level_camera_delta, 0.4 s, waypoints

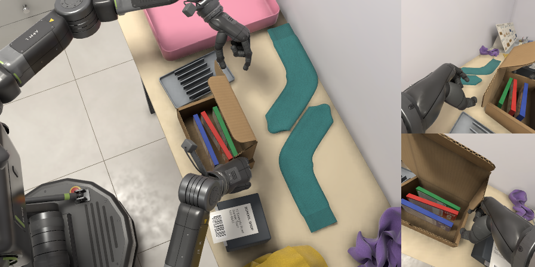R 71 1121 316, -9 97 23, 92 -1 39, 27, tips 16 22 123, 15 84 125, 6 44 73, -10 41 64, -21 40 58. L 91 1066 593, 6 77 -63, -95 24 20, 29, tips 15 -17 124, 15 -77 125, 6 -44 74, -10 -40 66, -21 -39 59. Base. Camera 1206, 0 94 35, 100 0 0

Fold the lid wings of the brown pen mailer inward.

R495521500498500503511t499489501i500498500m500500500r500500500l501500499 L502503496501499500500t500500500i500499500m500500500r500500500l499500500 B500500500
